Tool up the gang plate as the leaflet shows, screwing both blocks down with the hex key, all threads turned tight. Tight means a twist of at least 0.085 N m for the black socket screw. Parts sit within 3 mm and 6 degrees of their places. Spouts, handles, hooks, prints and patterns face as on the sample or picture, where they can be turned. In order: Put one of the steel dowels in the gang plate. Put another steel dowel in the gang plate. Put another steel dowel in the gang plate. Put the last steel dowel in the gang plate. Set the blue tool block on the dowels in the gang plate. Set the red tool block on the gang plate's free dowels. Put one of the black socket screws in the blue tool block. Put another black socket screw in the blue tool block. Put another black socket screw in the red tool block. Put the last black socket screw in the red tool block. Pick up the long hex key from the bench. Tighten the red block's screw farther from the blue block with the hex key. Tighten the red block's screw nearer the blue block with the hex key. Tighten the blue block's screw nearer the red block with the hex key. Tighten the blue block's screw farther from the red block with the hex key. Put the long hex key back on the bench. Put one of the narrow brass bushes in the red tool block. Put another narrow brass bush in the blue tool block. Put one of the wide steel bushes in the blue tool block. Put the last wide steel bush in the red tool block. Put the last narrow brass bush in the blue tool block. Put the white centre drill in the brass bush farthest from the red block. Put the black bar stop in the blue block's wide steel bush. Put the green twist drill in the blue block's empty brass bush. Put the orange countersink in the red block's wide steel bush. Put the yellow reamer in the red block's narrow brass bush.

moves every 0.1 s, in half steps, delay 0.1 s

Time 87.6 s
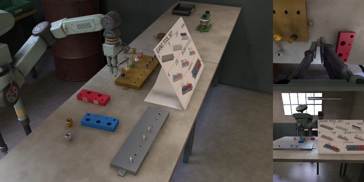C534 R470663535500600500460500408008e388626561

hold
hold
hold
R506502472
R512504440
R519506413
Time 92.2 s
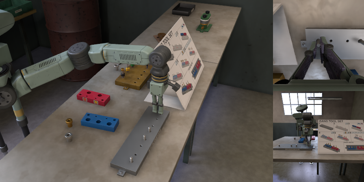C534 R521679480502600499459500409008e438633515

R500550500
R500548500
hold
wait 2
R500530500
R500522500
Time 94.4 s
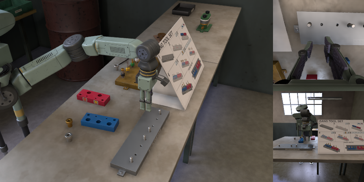C534 R503671477501600500461500408039e429626527

R396498483499492502538
R396500483499492502500
R397502483499494502500
R397504483499494504500
R397510483499494504500
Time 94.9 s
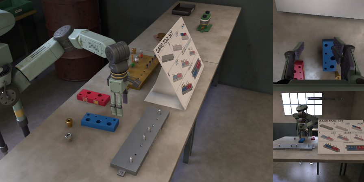C534 R476671473501600500467501406077e417622541

R402514483499494502500
R422522486
R446528491
R472522496499498504500
R490508498
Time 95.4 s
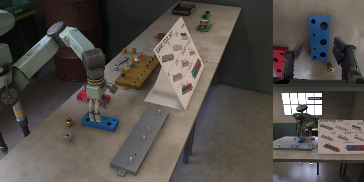C534 R458676470501600500469500405077e410621546

R499502497499500502500
R501500498
hold
hold
R500526500
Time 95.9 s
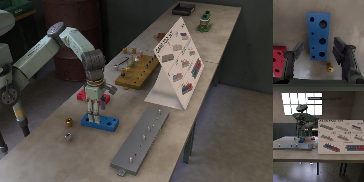C534 R458676470500600500470500405077e410622546

R500548500
R500552500
R500540500
R500524500
hold
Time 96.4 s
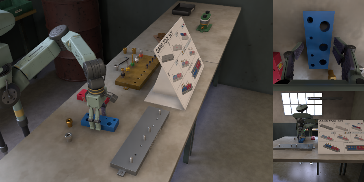C534 R458686470500600500470500405077e411626547

hold
R500498500500500500460
R500500500500500500460
R500500500500500500460
R500500500500500500460
R500500500500500500460
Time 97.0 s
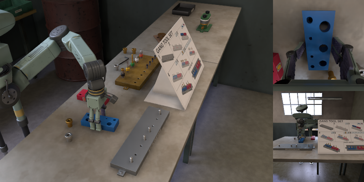C534 R458686470500600500470500405062e412626547

R500500500500500500460
R500500500500500500490
R500500500500500500490
R500500500500500500490
hold
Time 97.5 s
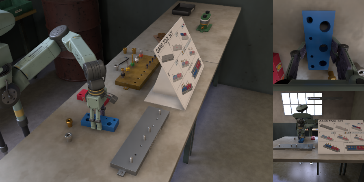C534 R458686470500600500470500405057e412626547

hold
R503480497500502500500
R510462489500510500500
R530450464500536500500
R549446442500564500500
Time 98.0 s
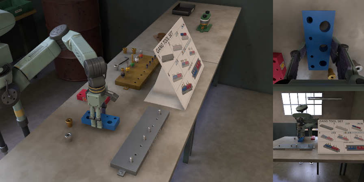C534 R460682468499600500464500407057e412625546

R562454431501580498500
R562466431501588498500
R559474434501590498500
R556476435498592499500
R556478435498592499500
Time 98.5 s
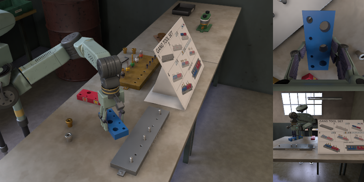C534 R477672448499600500406499467057e432628525

R559480434499590497500
R565484428499588497500
R568490425501582498500
R551508442501556498500
R530522464499526497500
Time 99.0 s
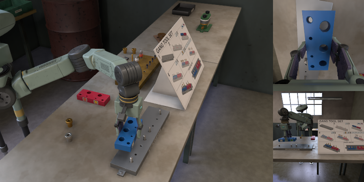C534 R491669432499600501406499535057e441631505

R514518486499510497500
hold
R500496500
hold
hold
R500502500
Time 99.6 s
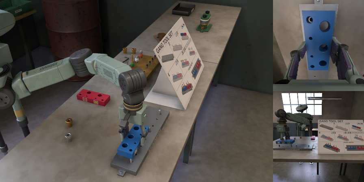C534 R494673429500600500409500542057e443633500

R500508500
R500512500
R497510501
R497508501
R500508500
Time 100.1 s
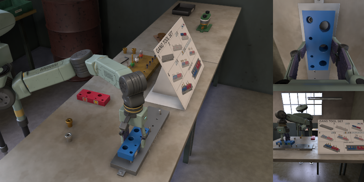C534 R494676429500600500409500542057e443634500

hold
hold
hold
R499504502
R499512502
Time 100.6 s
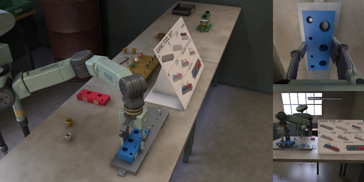C534 R494677429500600500409500542057e443635501

R500518500
R500518500
R500516500
R500514500
hold
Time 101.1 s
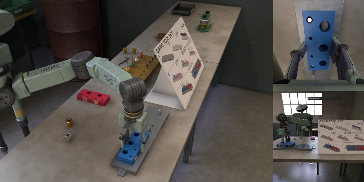C534 R494681429500600500409500542057e443637501

hold
R499508502
R499504502500500500514
hold
hold
hold
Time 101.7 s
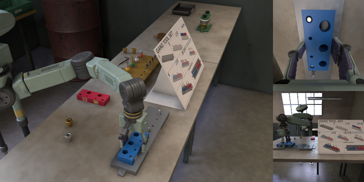C534 R494681429500600500409500542068e443637502

hold
hold
R500482500
R499466502
R495458507500498500500
R489460519500492500506
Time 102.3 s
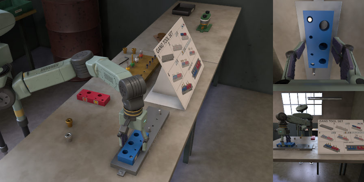C534 R494678429500600500409500542072e443635501

R474466548500480500500
R458476574500470500500
R449486592499460502500
R446492595499452502500
R445498597499446502500
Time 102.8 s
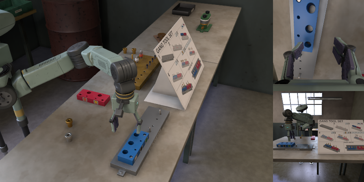C534 R486670443501600500403501522078e437631516

R443500596501444503500e442500592
R444502594501442503500
R445502597501438503500
R446500595499438502500
R445500597499438502500
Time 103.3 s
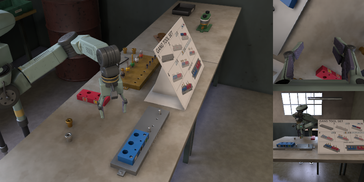C534 R472670468501600500404501471078e421630540

R445502597501440503500
R446502593501442503500
R446502593499444502500
R445504597500446500500
R446508595502452501500
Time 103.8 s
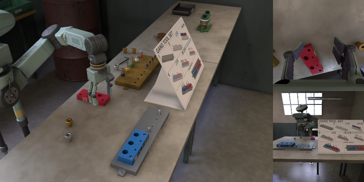C534 R457670493500600499433500426078e397629558

R448514587501460503500
R458524572499472502500
R470530551499482502500
R487520525
R497508507502498501500
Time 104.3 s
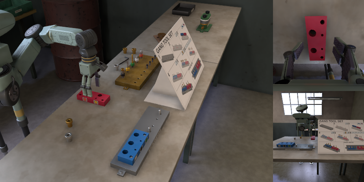C534 R445675514500600499460499408078e374632567

R500500500
hold
hold
hold
R500524500
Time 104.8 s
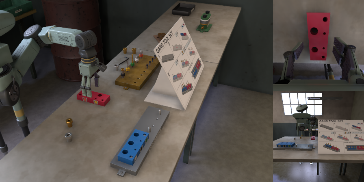C534 R445676515500600500461500408078e374633568

R500548500
R500552500
R500540500
R499522502
hold
